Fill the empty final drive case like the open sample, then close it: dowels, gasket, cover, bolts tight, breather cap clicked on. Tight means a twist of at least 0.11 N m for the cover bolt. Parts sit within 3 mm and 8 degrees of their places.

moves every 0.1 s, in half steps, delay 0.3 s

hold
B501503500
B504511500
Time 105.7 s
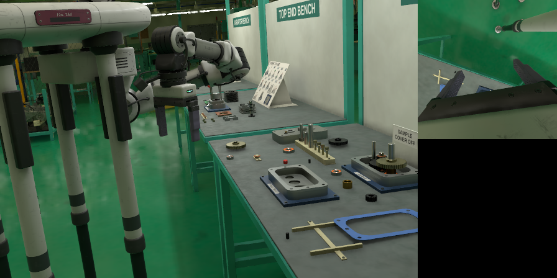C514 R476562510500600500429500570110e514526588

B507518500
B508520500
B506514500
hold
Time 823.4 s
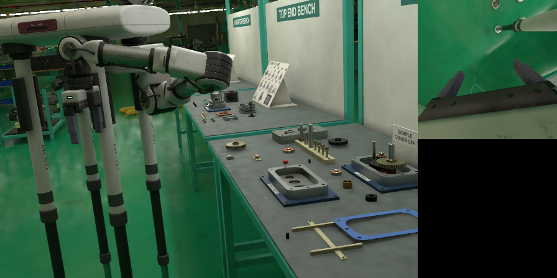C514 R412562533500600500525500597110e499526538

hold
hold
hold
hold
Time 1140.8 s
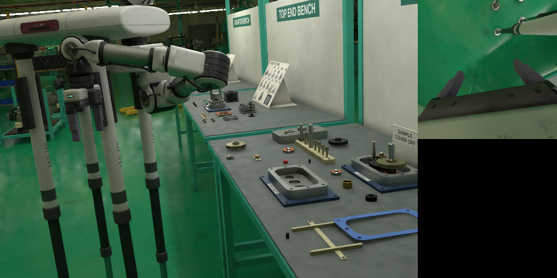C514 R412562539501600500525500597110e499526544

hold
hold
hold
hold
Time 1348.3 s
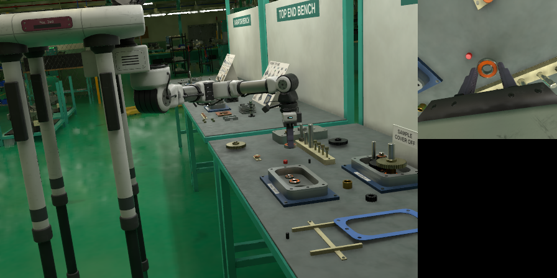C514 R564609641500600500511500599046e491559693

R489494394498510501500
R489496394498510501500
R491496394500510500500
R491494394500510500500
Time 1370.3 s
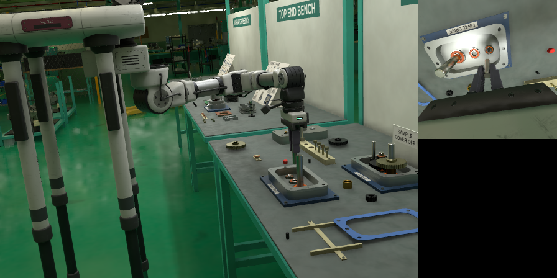C514 R558598581500600501483499599014e523549664

R499510498
hold
hold
hold
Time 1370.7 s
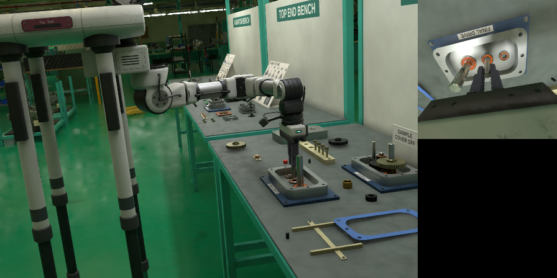C514 R555606573500600500483500599014e526553658

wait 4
R500502500
R502506499
R503508501
R500508500
R500508500
R500510500
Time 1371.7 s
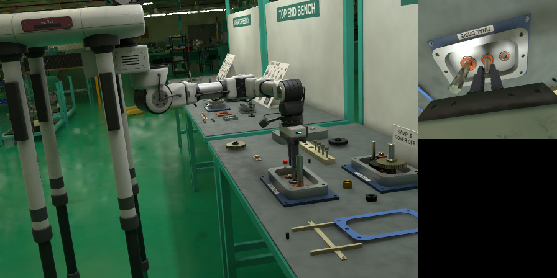C514 R556607573500600500483500599014e526553658

R500512500
R500512500
R500510500
R500508500
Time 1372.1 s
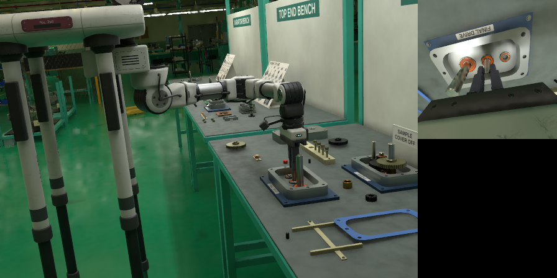C514 R556609573500600500483500599014e526554659

hold
hold
R500504500501500502510
R500504500501500502508
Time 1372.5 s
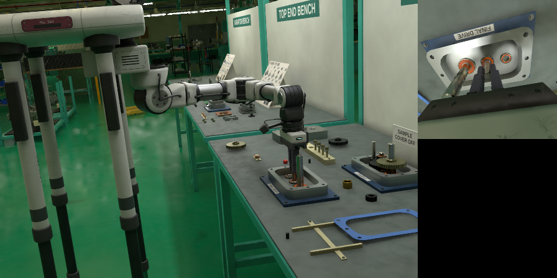C514 R556611573500600500483500599014e526555658

hold
hold
hold
hold
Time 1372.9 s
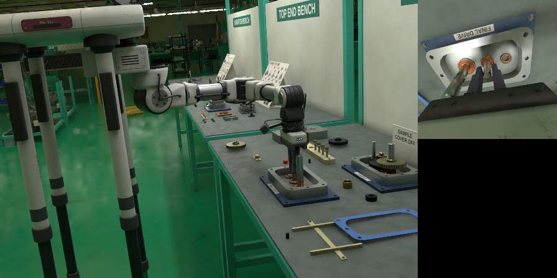C514 R556611573500600501483499599024e526555658

hold
hold
hold
hold
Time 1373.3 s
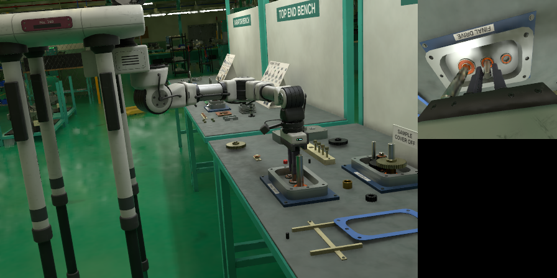C514 R556612573500600501483499599022e526555658

hold
R500472500
R501444502e500478504
R503426512e498468510
R507422527500500500500
R515440557
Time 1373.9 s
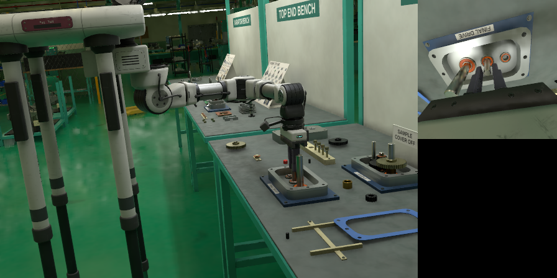C514 R556606573500600500483500599022e526553658

R520470585500498500500
R526486600
R528492603500498500503
R526496604e453512558
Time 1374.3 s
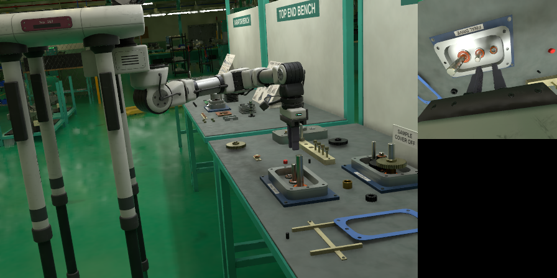C514 R558593585500600500483500598022e521547666

R526498604500498500500
R526498604500496500500
R526496604
R526494604502498499500
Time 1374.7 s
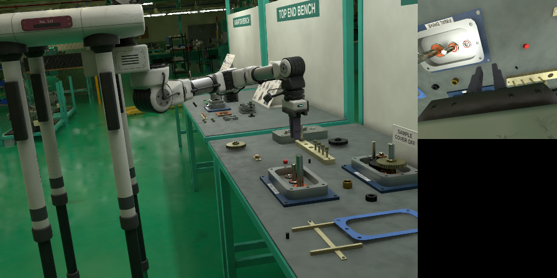C514 R563592605500600500482500598025e513548676

R526496604
R526496604500498500500
R528496603500498500500
R528496605502498499500
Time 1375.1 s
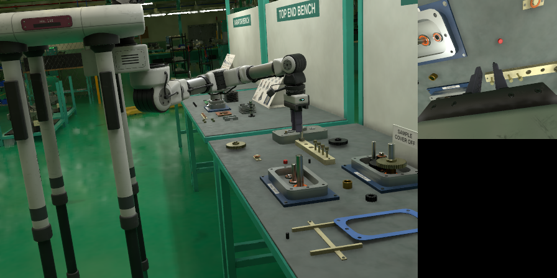C514 R568591628500600500480500598025e503548686

R526498604502496499503
R526496604e481500512
R526496604e486498508
R526496604502498499500e497496503
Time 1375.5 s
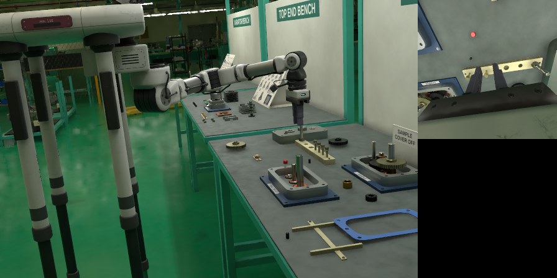C514 R574590651500600500478500598025e495547691

R526494604
R526496604502498499500
R525504598
R521516571500498500500
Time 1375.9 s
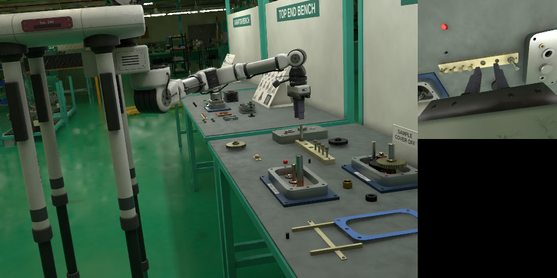C514 R580589676500600500476500597028e492546693

R512530540
R504524516
hold
hold
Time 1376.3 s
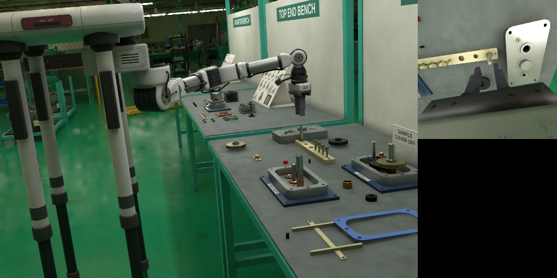C514 R584592692500600499475501597028e494547692

hold
hold
hold
R500500500
hold
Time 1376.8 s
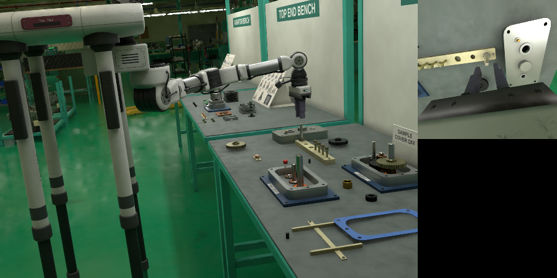C514 R584593692500600500475500597028e494547692

hold
R502520499
R503538497
R503546497
R502544499
R500542500
R498536501
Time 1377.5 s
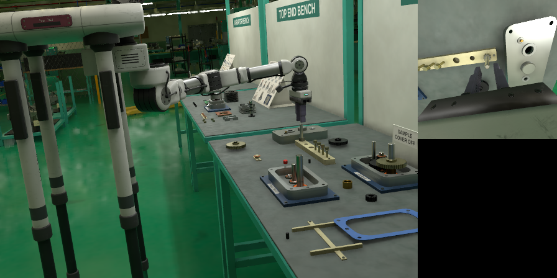C514 R584600692500600500475500597028e494550692

R500520500
R500506500
hold
R500500500500500500472
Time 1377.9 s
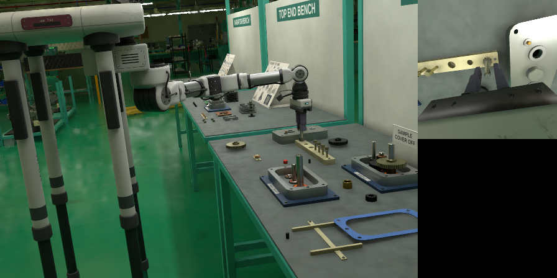C514 R584607692500600500475500597028e494553692

hold
hold
hold
hold
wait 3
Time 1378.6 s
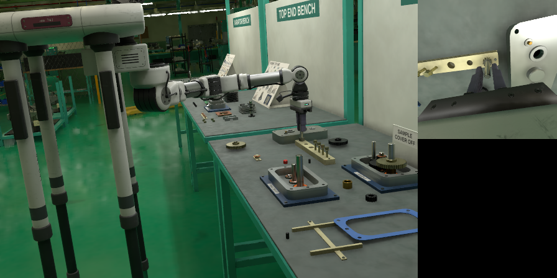C514 R584607692500600500475500597012e494554692

R500474500
R498450494
R490446465
R480460435
R475478413500502500500
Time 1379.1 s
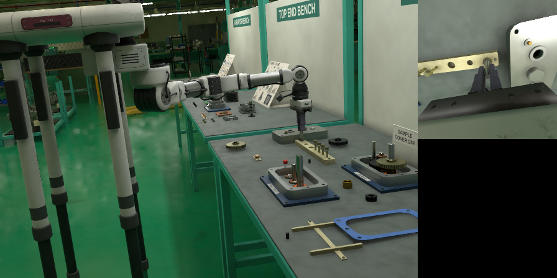C514 R584606692500600500475500597011e494553692

R471488404
R469494400500502500500
R469494398499504503500
R471494397
